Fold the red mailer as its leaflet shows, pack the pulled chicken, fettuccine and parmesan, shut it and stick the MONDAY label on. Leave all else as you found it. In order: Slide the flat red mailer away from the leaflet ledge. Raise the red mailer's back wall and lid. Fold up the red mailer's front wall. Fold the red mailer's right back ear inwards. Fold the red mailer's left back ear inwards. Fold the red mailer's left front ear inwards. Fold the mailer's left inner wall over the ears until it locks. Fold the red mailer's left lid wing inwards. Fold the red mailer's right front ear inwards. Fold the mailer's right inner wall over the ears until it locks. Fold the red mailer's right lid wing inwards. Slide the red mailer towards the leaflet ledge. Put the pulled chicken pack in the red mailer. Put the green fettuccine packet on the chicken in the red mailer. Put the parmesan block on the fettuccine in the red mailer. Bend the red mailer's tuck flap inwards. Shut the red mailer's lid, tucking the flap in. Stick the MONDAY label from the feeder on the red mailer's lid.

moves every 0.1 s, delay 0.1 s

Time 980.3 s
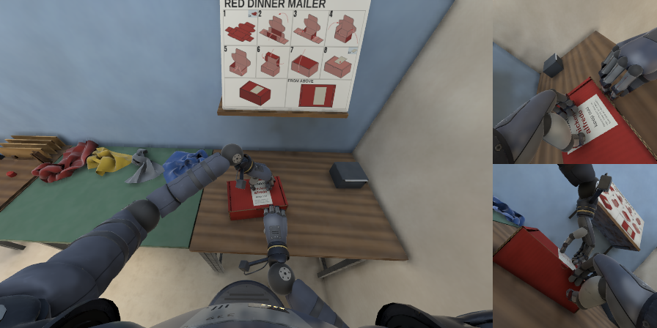C549 R521654318509573568492433574013t514532624i521561626m504561625r487561622l472564609e577630211 L514646342500600501401500489041t513481624i521424625m504425625r487424622l472423609e427610296 E501549

L501507478t505500500
L502507478
L501507479
Rm499500501 L501507479
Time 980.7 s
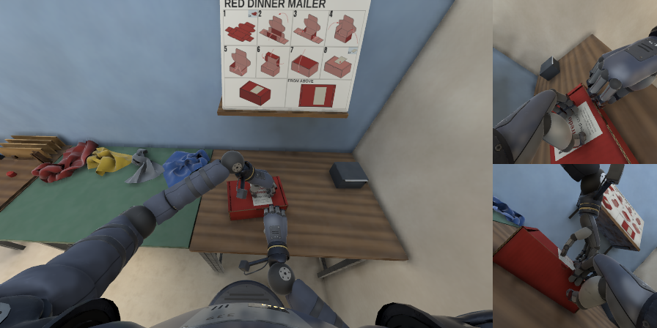C549 R521654318509573568492433574013t514532624i521561626m504561625r487561622l472564609e577630211 L515647334500600501401500489041t515481624i521425625m504425625r487424622l472423609e425612293 E501549

L501507483m501498501
L500506487t503501500
hold
L499506496
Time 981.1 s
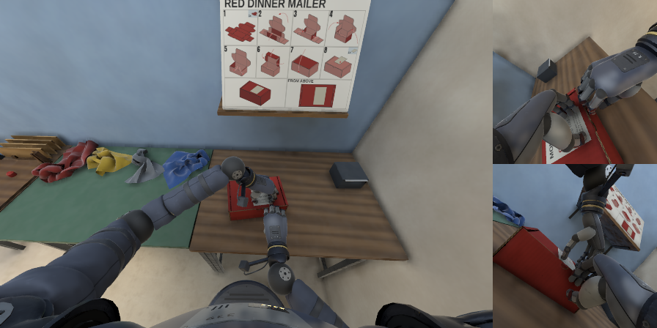C549 R521654318509573568492433574013t514532624i521561626m503561626r487561622l472564609e577630211 L515647329500600501401500489041t516481624i521425625m504425625r487424622l472423609e424614291 E501549

Rm501500500 Lt502501501
Lt501501501
R500500500t501497500i500504500m501504499r500503500l500503500 L499505498t501506500i500495500m501494501r500496500l500495500
R501496496t501488500i500512500m500510499r500510500l500511500 L499500499t501514500i500490500m501486501r500490500l501491500
R504491492t500481500i500520500m500521499r500516500l500516500 L499492499t500515500m500485501
